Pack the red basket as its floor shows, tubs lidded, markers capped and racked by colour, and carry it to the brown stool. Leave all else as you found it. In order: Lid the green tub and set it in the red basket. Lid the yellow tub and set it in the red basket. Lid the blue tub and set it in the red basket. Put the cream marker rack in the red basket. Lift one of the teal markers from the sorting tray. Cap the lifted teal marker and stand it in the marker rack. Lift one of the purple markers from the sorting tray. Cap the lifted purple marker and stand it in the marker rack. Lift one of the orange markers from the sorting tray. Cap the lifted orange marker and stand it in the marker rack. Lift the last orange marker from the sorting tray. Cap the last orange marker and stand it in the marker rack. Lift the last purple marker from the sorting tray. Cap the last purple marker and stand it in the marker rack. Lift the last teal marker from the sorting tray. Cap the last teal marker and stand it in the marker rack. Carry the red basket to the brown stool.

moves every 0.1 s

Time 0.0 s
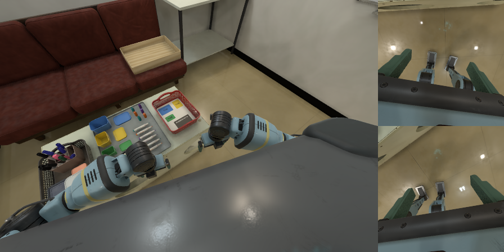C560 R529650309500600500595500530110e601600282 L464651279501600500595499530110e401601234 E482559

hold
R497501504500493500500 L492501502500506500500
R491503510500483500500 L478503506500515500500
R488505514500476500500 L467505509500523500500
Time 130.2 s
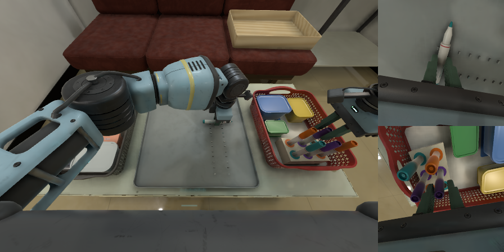C560 R602587294502600499500501600025e644536231 L531616320500600501498501400014e460548290 E500560

R500485500 L497487498499500499500
R499471501 L491476495499500496500e478486508
R496461504e499489508 L481473491500500491500
R493456508500500500510e496489515 L472473487500500487500
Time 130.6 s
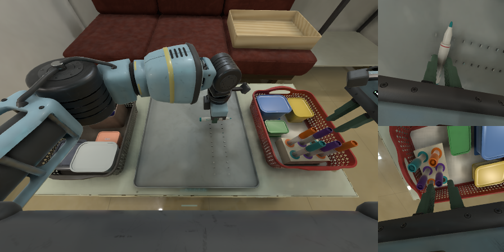C560 R602576295501600499500501600025e644533232 L527607318507600501498501400014e450544293 E500560

R483468518 L465474482499500485500
R470490531500500500500 L461475480499500483500
R463507539 L458476479499500482500
R461517539 L458476479499500482500
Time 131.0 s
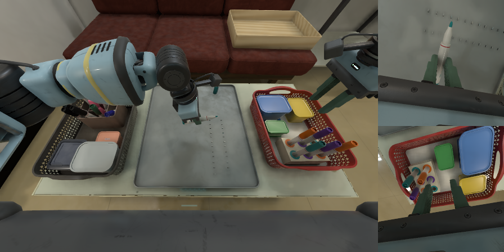C560 R588570309501600499500501600035e637533249 L508594308535594501499501400014e417544291 E500560

R462521539e473505543 L458476479499500482500e429505472
R462523539 L458475479499500482500e431503465
R462522539501500501500 L458475480499500482500e437504459
R462523539 L460476481500500483500e442504454
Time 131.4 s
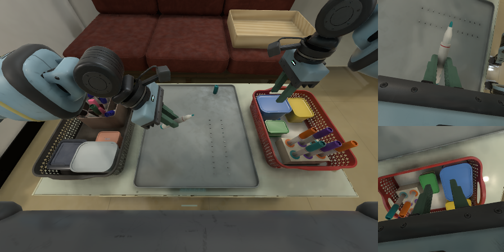C560 R574578324501600499500501600035e624535268 L491585301556583500499500400014e387546277 E500560

R462522539 L465479483500500485500e452503455
R462522539 L469482486499500487500e463500459
R463522540 L476486489499500489500
R463522540 L482489491500500492500
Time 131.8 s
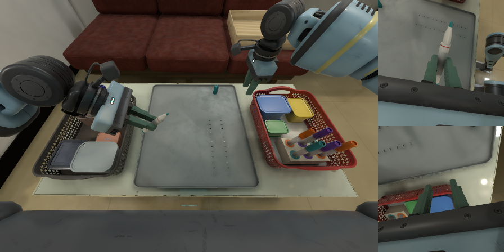C560 R555589344500600499500501600035e605539282 L477576294572569500500500400014e370546259 E500560

R463522539 L489493495500500495500
R464522538
R468520534
R473516530
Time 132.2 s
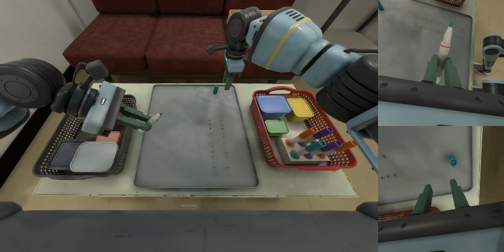C560 R540598359500600499500501600035e580542292 L475575293575567500500500400014e367546255 E500560

R478512524
R483509518
R491505512
hold
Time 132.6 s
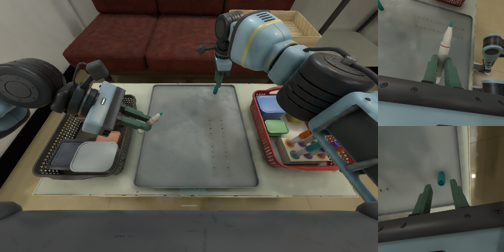C560 R534602365500600499500501600035e559542293 L475575293575567500500500400014e367546255 E500560

hold
R501500500501500501500
hold
hold
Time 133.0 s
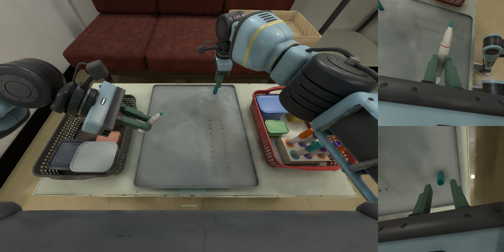C560 R534601365500600500500500600035e561543293 L475575293575567500500500400014e367546255 E500560

R499512500
R499524500
R500525499
R500519500
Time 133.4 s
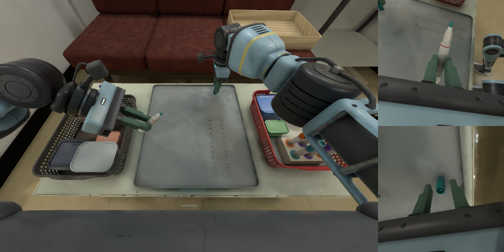C560 R534610365500600500500500600035e559546293 L475575293575567500500500400014e367546255 E500560

R500512500
R500506500500500500464
hold
hold
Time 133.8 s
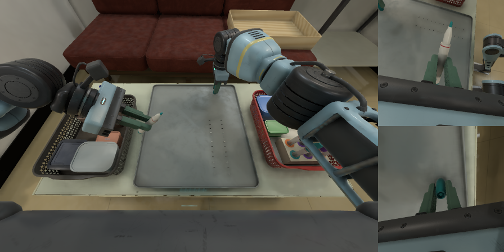C560 R534613365500600500500500600018e557548292 L475575293575567500500500400014e367546255 E500560

hold
R499498500
R497488496501499501500
R495477492501498503500e536492503
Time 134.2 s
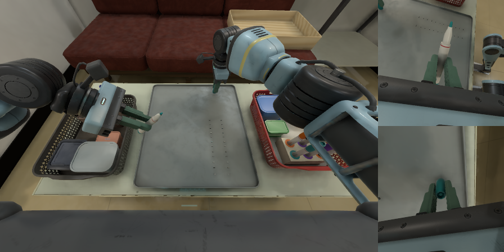C560 R533609364499600501499499600018e560547292 L475575293575567500500500400014e367546255 E500560

R494473487501497506500
R489475480501495509500
R487476477501494510500
R485476474501494511500
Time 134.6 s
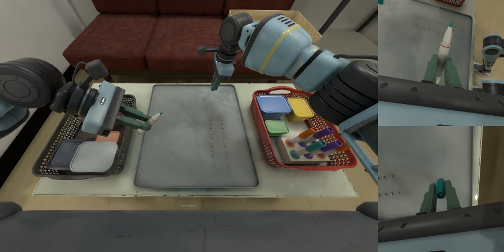C560 R528597356486599503492496600018e578545292 L475575293575567500500500400014e367546255 E500560

R480472466502493513500
R476468459503491516500e538501489
R474465455503490517500e534500488
R473464454502490517500
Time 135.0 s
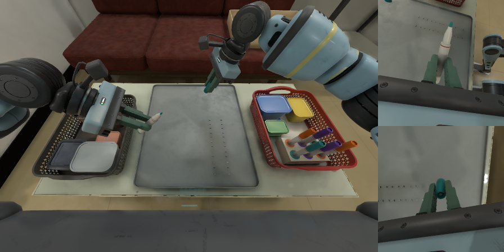C560 R517583338463593505481487597018e594545287 L475575293575567500500500400014e367546255 E500560

R473463454502491516500
R473463454502492515500
R474463453502492513500
R474463453502493512500e508495497
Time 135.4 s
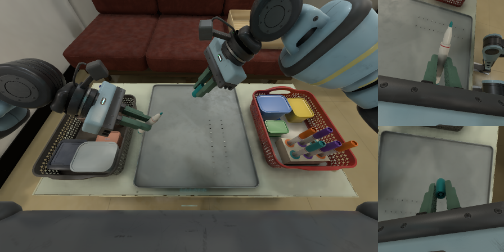C560 R506567317445583503472478594018e601546284 L475575293575567500500500400014e367546255 E500560

R475464455502494511500
R476465457502495509500
R476471461501496507500
R478479467500497505500
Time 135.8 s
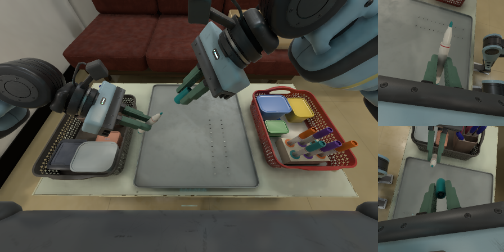C560 R495553299435576501469472591018e601543284 L475575293575567500500500400014e367546255 E500560

R480493478500498503500
R483504488
R490506496
R496502499
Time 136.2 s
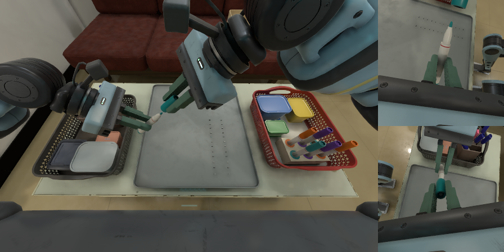C560 R489553295434575500469472591018e596543286 L475575293575567500500500400014e367546255 E500560

hold
hold
R498507501
R496513502
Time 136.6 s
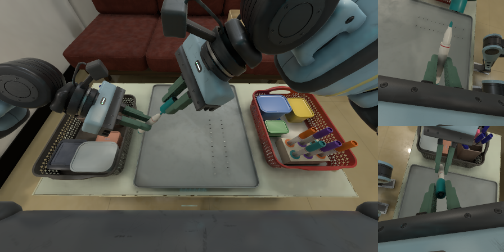C560 R489554295434575500469472591018e595544287 L475575293575567500500500400014e367546255 E500560

R492514502
R489513500e494504502
R489513500
R490512500
